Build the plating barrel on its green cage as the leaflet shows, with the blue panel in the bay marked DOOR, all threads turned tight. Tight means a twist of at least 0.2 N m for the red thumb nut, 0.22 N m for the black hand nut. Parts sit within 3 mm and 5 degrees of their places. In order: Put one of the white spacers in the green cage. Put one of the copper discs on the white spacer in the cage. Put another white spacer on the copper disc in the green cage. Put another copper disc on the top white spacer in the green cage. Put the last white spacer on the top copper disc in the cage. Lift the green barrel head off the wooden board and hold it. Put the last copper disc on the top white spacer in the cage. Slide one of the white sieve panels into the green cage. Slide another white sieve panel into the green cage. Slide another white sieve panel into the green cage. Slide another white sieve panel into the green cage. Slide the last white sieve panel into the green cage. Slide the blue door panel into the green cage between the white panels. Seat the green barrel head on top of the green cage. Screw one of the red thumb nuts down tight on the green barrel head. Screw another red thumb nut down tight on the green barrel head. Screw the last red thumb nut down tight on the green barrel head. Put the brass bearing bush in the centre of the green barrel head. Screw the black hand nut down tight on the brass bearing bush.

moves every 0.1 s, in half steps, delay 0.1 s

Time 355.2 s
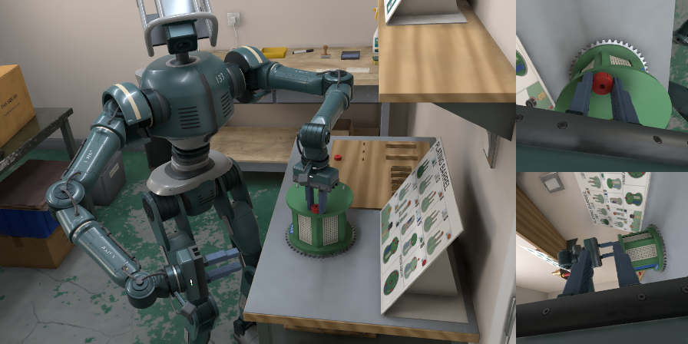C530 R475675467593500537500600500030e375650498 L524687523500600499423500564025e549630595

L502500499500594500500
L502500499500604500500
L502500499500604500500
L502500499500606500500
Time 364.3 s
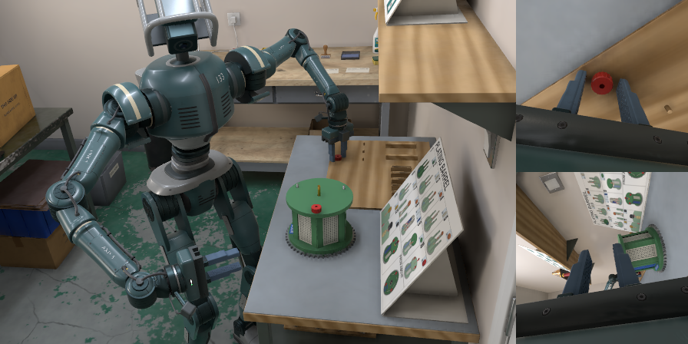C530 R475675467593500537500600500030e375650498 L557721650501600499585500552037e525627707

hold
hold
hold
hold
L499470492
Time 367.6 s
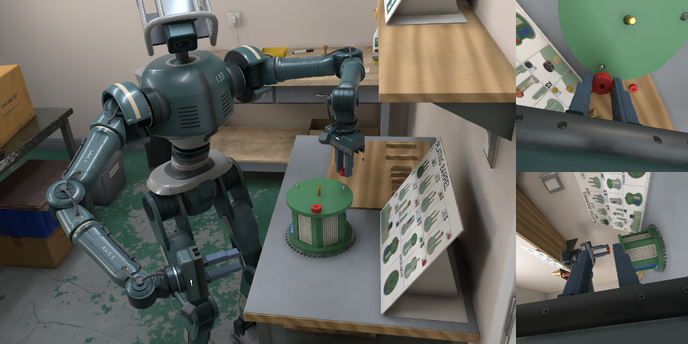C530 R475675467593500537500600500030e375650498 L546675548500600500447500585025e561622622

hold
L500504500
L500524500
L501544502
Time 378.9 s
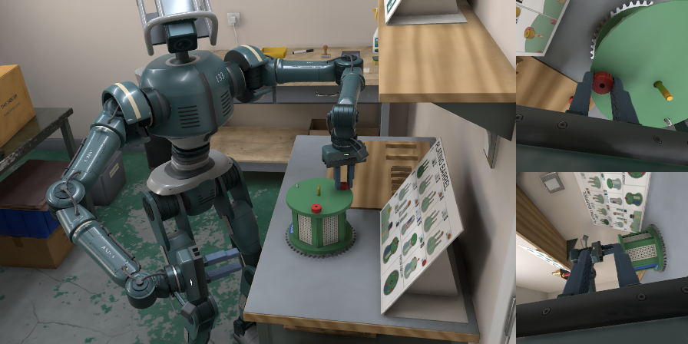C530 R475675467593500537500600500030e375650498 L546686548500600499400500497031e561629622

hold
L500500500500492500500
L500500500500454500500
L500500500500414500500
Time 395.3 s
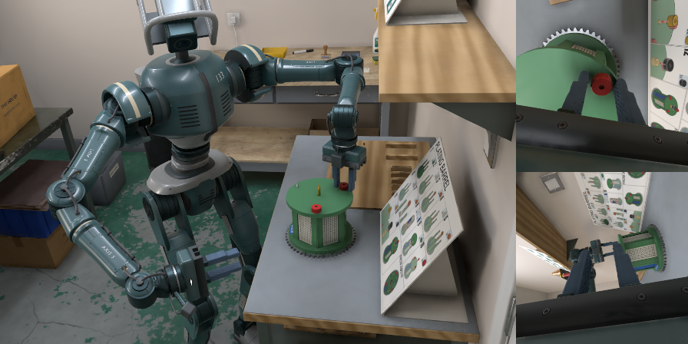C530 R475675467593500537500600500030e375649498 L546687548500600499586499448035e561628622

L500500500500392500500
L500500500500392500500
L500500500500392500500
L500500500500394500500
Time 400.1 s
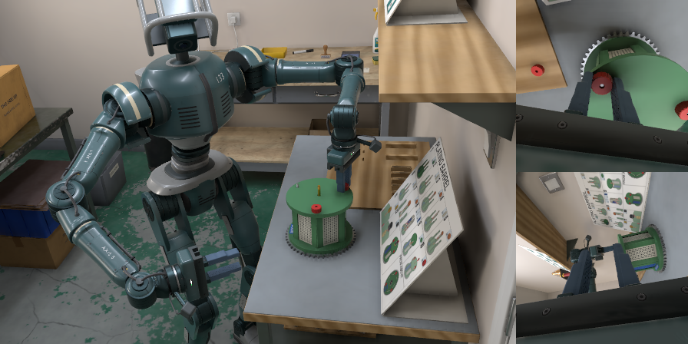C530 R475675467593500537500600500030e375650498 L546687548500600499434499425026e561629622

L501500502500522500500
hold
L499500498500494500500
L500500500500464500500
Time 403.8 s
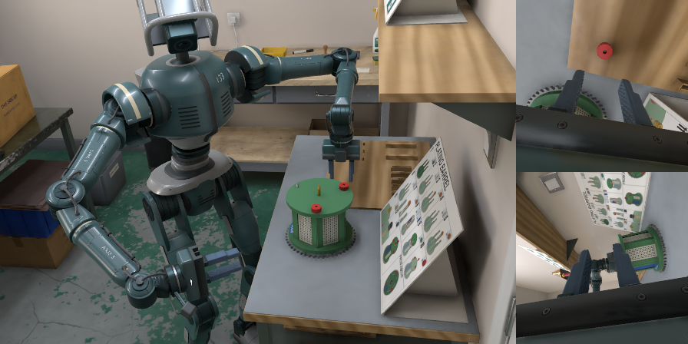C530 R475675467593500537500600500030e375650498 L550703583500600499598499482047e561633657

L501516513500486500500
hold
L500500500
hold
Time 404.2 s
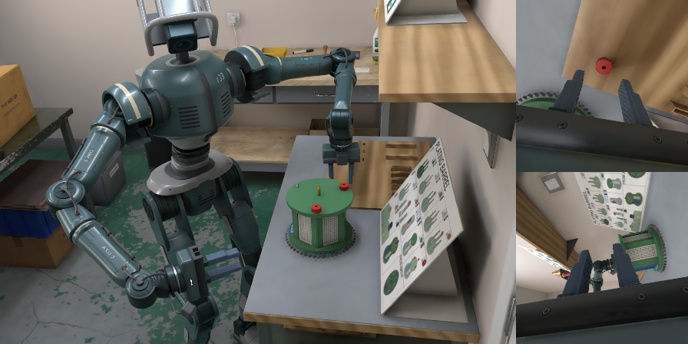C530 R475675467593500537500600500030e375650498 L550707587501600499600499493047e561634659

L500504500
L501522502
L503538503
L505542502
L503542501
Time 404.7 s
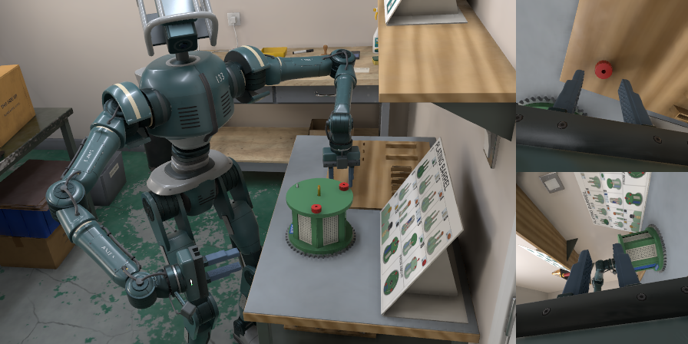C530 R475675467593500537500600500030e375650498 L550711587500600499600499493047e561635659

L500538500
L500532500
L500518500
hold
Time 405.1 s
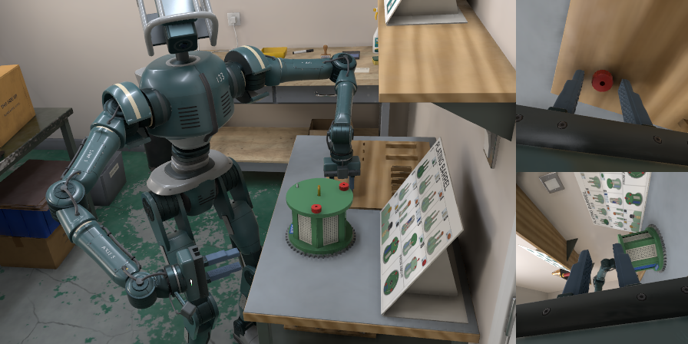C530 R475675467593500537500600500030e375650498 L551720587500600499600499493047e561638657

hold
L501500502500500500460
L500500500500500500460
L500500500500500500460
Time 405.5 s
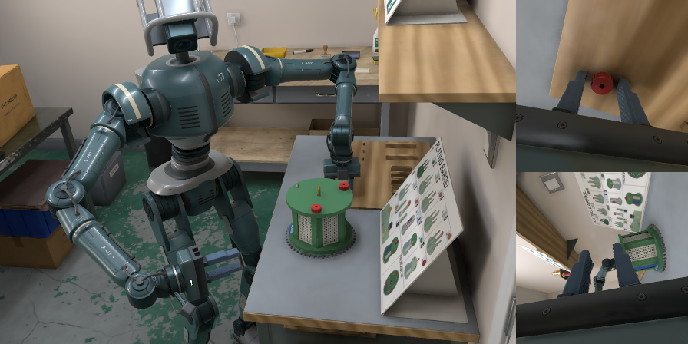C530 R475675467593500537500600500030e375650498 L551721587501600499600499493037e561638657

L500500500500500500467
hold
hold
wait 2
L497472499e501486502
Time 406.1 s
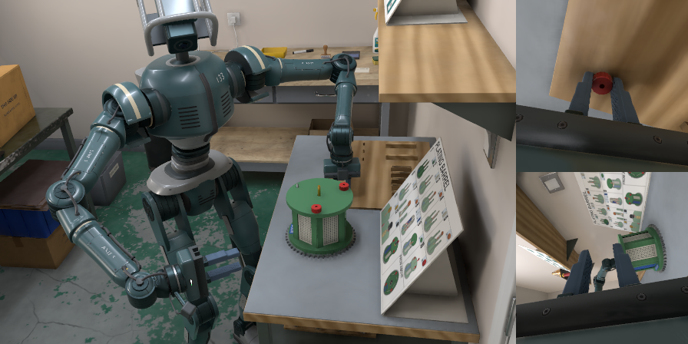C530 R475675467593500537500600500030e375650498 L551721587501600499600499493025e561638657

L494444496e501478506
L488434488500490500500e502478499
L481438482501478502500
L472434475501472502500
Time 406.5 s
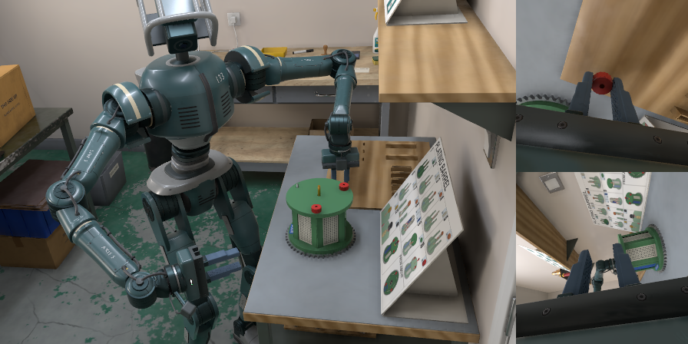C530 R475675467593500537500600500030e375650498 L549709586500600499600499499025e561635658

L465428469500468500500
L463428468502466499500
L462430466502466499500
L461442464500468500500
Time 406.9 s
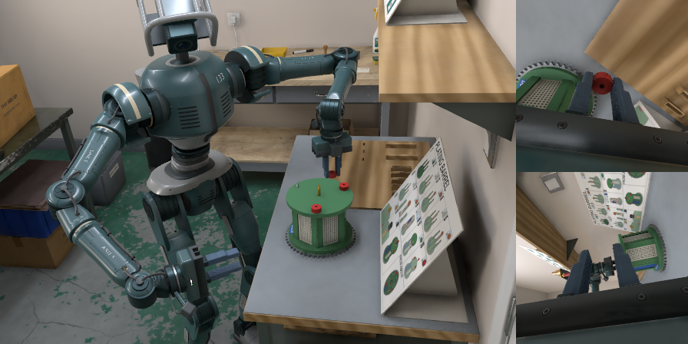C530 R475675467593500537500600500030e375650498 L541694579501600499597500523025e562631652

L461452464500468500500
L462464466500466500500
L462470466500466500500
L462478466501466502500e499480451
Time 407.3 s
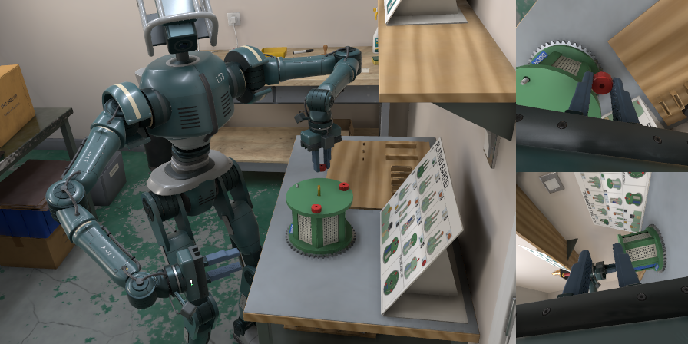C530 R475675467593500537500600500030e375650498 L532684571501600499588500547025e563628641

L460480463498466501500e494480446
L458480462500468500500e494486444
L456482464500468500500e490488441
L458482463500466500500e488490442
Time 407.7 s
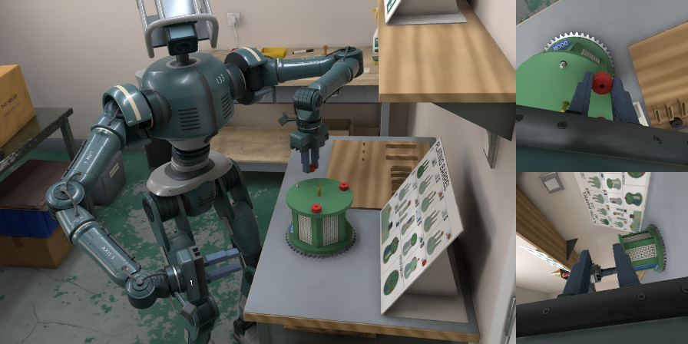C530 R475675467593500537500600501030e375651498 L523679563500600500574500568025e562624629

L460484463498466501500e489492448
L464486467498472501500e487492455
L472488475500478500500e490492465
L484492487500488500500e491494478
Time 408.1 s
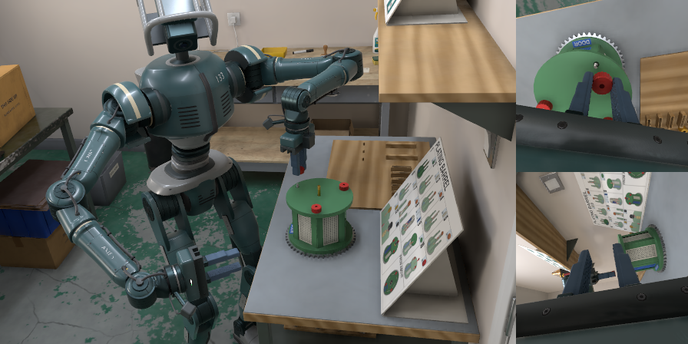C530 R475676467593500537500600500030e375650498 L515676556500600499556501583025e560622618

hold
hold
hold
L502526499
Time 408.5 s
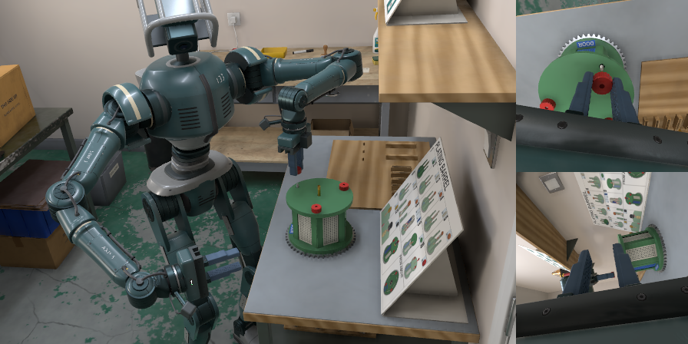C530 R475675467593500537500600500030e375650498 L514675555500600499553501585025e559621615

L502548499
L502546499
L500532500499500498500
L500522500
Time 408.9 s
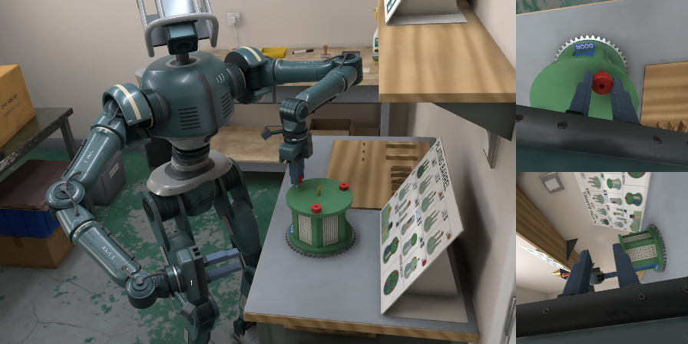C530 R475675467593500537500600500030e375650498 L514683555500600499553500585025e559625615

L500518500
hold
hold
L503502501500542500500
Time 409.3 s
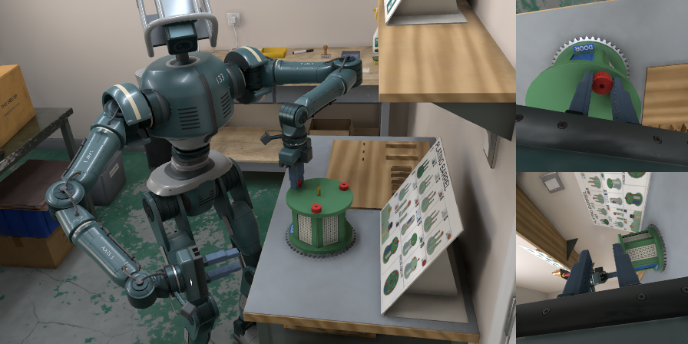C530 R475675467593500537500600500030e375650498 L514686555501600499553500584025e559627615

L503502501500584500500
L503502501502600499500
L503502501502600499500e499496498
L503502501500600500500
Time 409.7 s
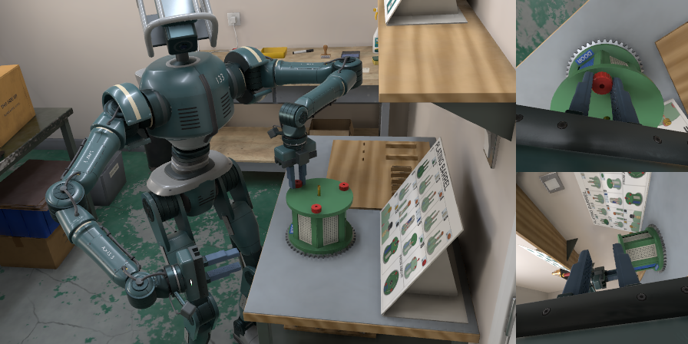C530 R475675467593500537500600500030e375650498 L514686555501600499592500539025e559627615

L503502501501600497500
L503502501501602497500
L503502501502602499500
L503502501502602499500e500498500
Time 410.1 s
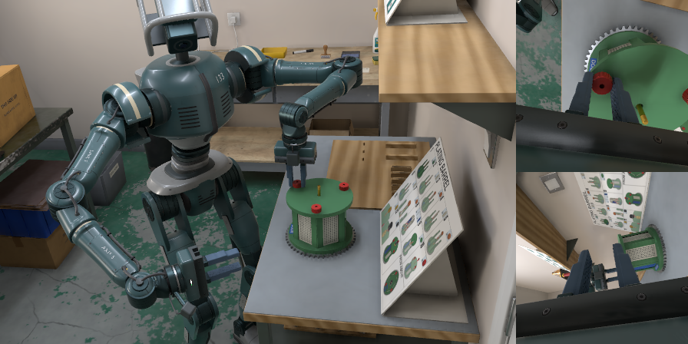C530 R475675467593500537500600500030e375650498 L514686555500600499590499456025e559627615

L503502501501600497500
L503502501501600497500
L503502501501600497500
L503502501501602497500
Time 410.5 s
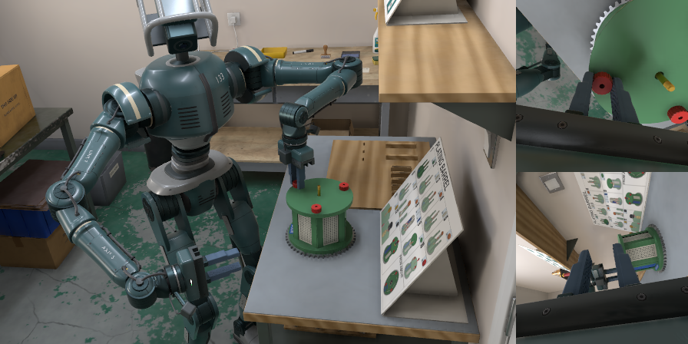C530 R475675467593500537500600500030e375650498 L514686555500600499543499410025e559627615

L503502501501602497500e500492500
L503502501502602499500
L503502501502602499500
L503502501501602497500
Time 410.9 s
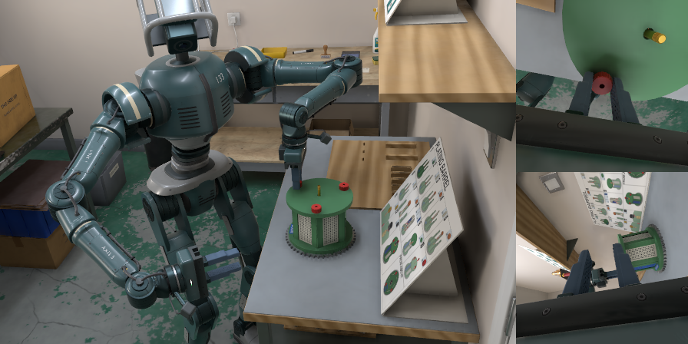C530 R475675467593500537500600500030e375650498 L514686555500600499468499405025e559627615

L503502501501602497500
L503502501502602499500
L503502501502602499500
L503502501501602497500e500492500
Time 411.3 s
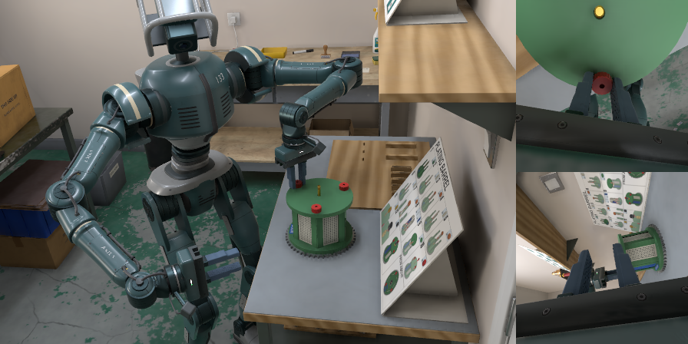C530 R475675467593500537500600500030e375650498 L514686555500600498411500454025e559627615

L503502501501600497500
L503502501501600497500
L503502501501594497510
L503502501501558497500
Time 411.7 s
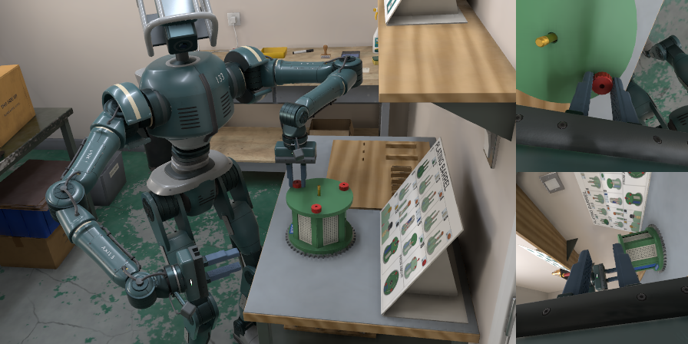C530 R475675467593500537500600500030e375650498 L514686555500600498404500529025e559627615

hold
hold
L499498498502492499500
L499498498500454500500
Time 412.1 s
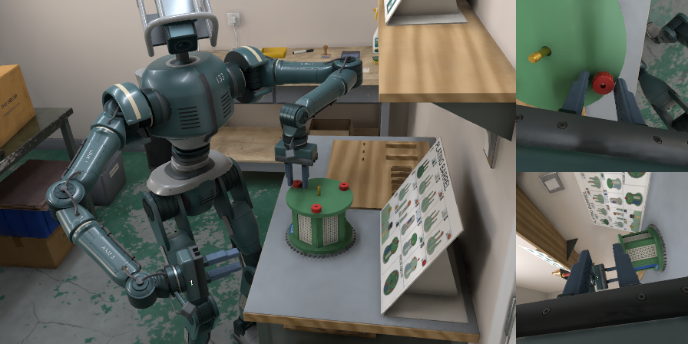C530 R475675467593500537500600500030e375650498 L514686555501600499410501543035e559627615

L500500500500414500500
L501500502500398500500
L500500500498394501500e501496502
L500500500498392501500
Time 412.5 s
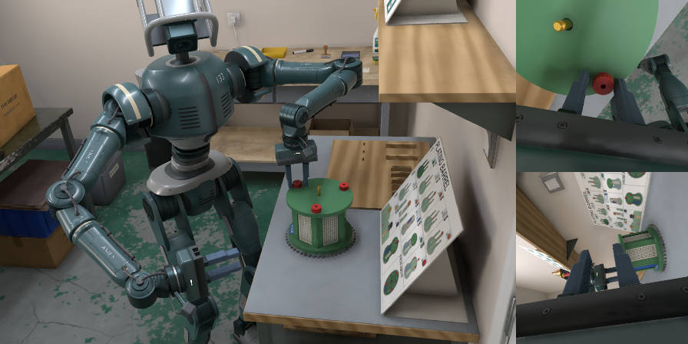C530 R475675467593500537500600500030e375650498 L514686555501600499402501482035e559628615

L500500500500390500500
L500500500500392500500
L500500500498394501500e501496502
L500500500498392501500
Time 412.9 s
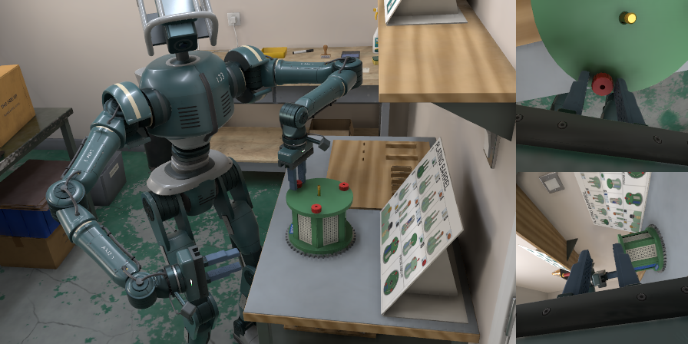C530 R475675467593500537500600500030e375650498 L514686555501600499447500415035e559627615

L500500500500392500500
L500500500500394500500
L500500500498394501500
L500500500498394501500e502496504
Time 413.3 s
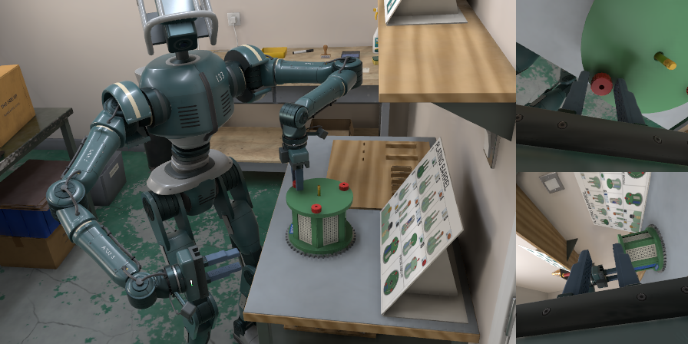C530 R475676467593500537500600500030e375649498 L514686555501600499526499403035e559627615

L500500500498392501500
L500500500500390500500
L500500500500392500500
L500500500500392500500e500498500
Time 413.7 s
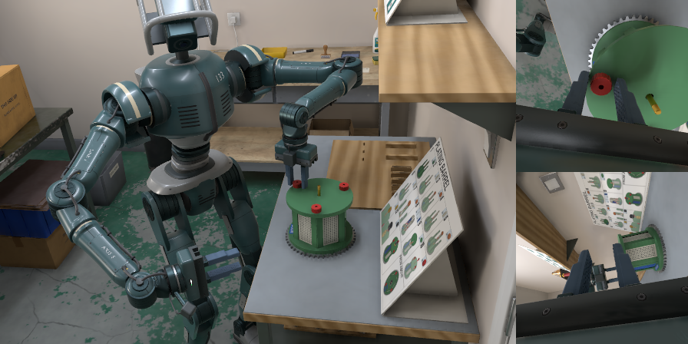C530 R475675467593500537500600500030e375649498 L514686555501600499589499454035e559627615

L500500500498392501500
L500500500498394501500
L500500500500392500500e499498498
L500500500500394500500
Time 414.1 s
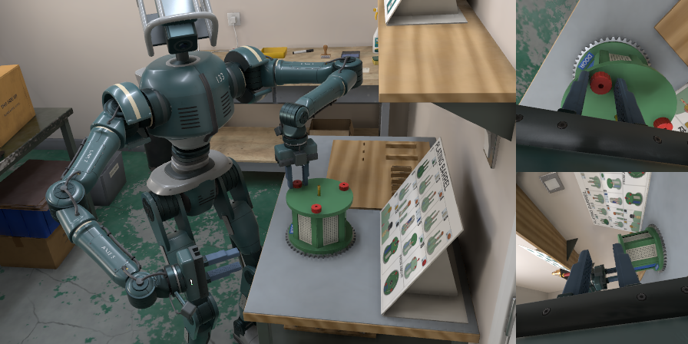C530 R475675467593500537500600500030e375650498 L514686555501600499594500534035e559627615

L499500498500394500500
L500500500500392500500e499498498
L500500500500392500500
L500500500498392501500
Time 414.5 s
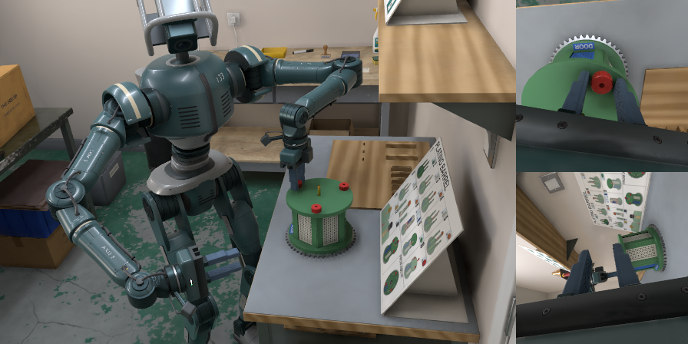C530 R475675467593500537500600500030e375650498 L514686555501600499540500592035e559627615

L500500500498392501500
L500500500500392500500e500492500
L500500500500400500500
L500500500500438500500
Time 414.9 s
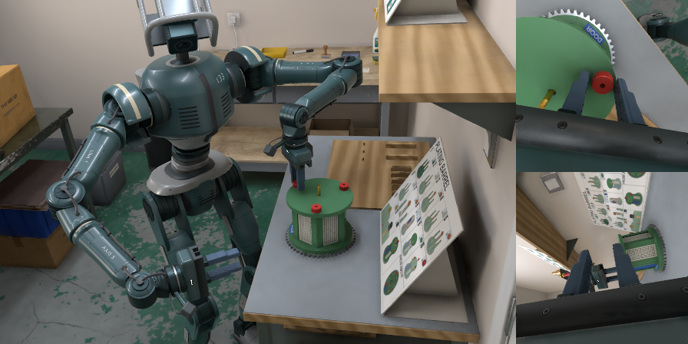C530 R475676467593500537500600500030e375650498 L514686555501600499460501592035e559627615

hold
hold
L500500500500500500466
hold
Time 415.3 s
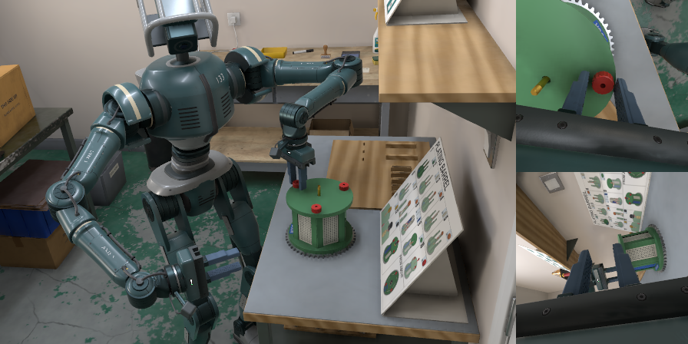C530 R475675467593500537500600500030e375650498 L514686555501600499444501583034e559626615

hold
hold
L500500500500508500500
L500500500500546500500
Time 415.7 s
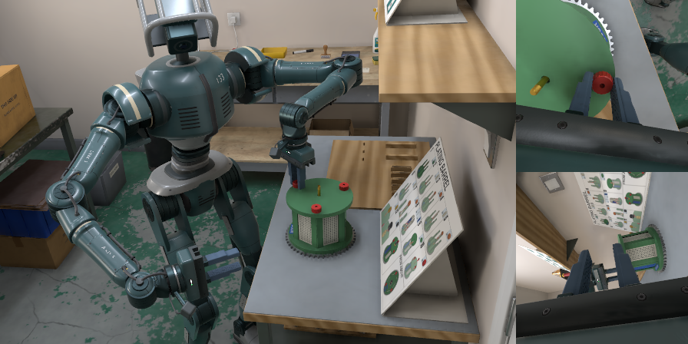C530 R475675467593500537500600500030e375650498 L514686555501600499445501583025e559626615

L500500500500586500500
L500500500500604500500
L500500500500608500500
L500500500502610499500e498498496
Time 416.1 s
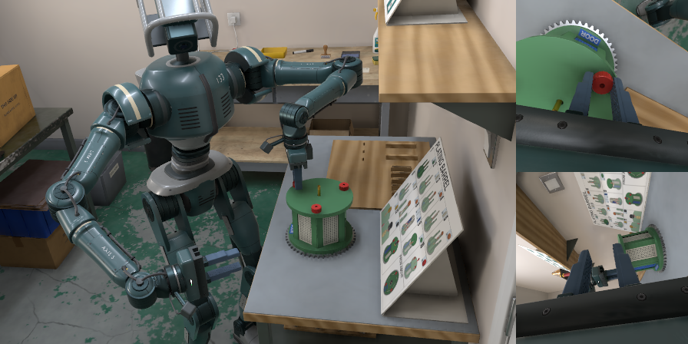C530 R475675467593500537500600500030e375650498 L514686555501600499516501599025e559627615

L500500500502608499500
L500500500500610500500
L501500502502610499500
L501500502501608497500e500492500
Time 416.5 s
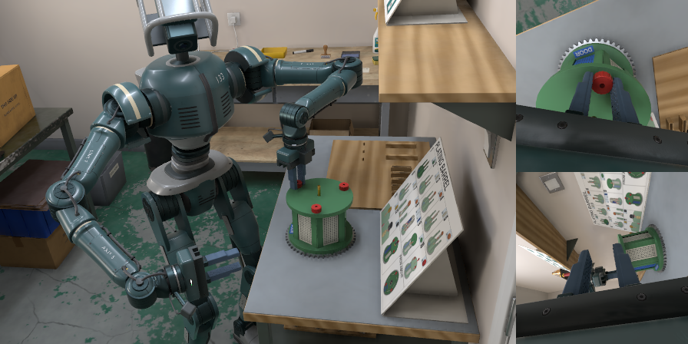C530 R475675467593500537500600500030e375650498 L514686554500600499577500563025e559627615

L501500502501606497500
L501500502501608497500
L501500502502600499500
L503500503502562499500
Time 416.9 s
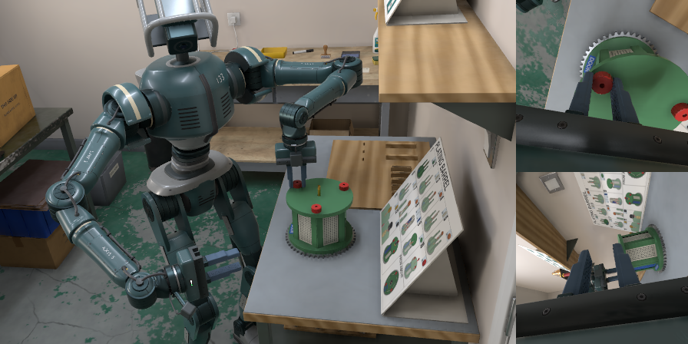C530 R475675467593500537500600501030e375650498 L514686554500600499599500488025e559627615

hold
L503500503501504497500
hold
L503500503502506499500
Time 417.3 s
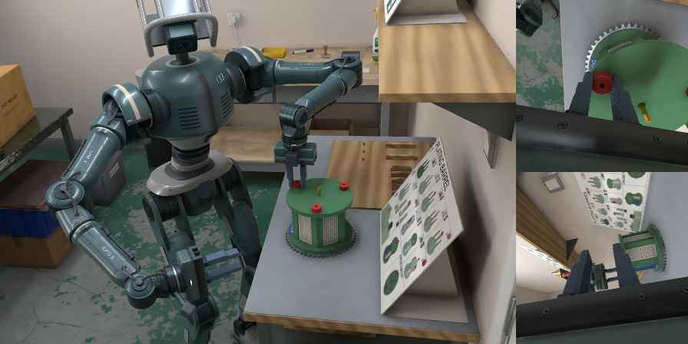C530 R475675467593500537500600500030e375650498 L514686554500600499595499469025e559627615

L503500503501544497500
L503500503501584497500
L503500503502602499500e501492502
L503500503501608497500
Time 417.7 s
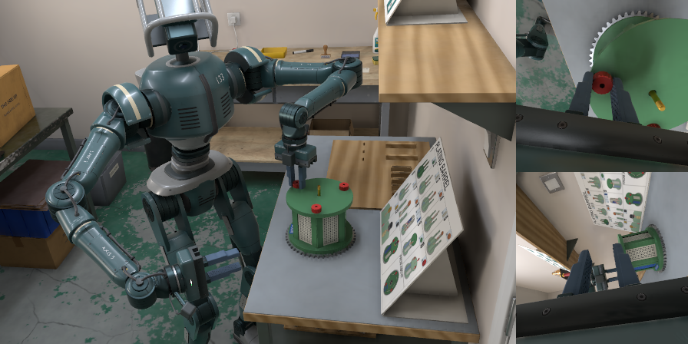C530 R475675467593500537500600500030e375650498 L514686554500600499573499432025e559628615

L503500503501610497500
L504500500501606497500
L504500500501606497500
L504500500501608497500
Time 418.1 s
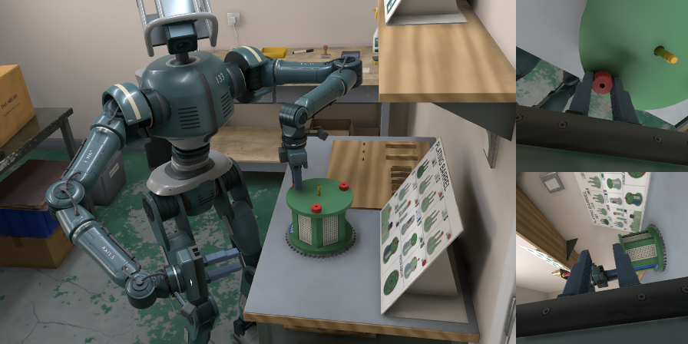C530 R475675467593500537500600500030e375650498 L513687555500600499500499400025e559627615

L504500500501608497500
L504500500501606497500e500492500
L504500500501608497500
L504500498501606497500
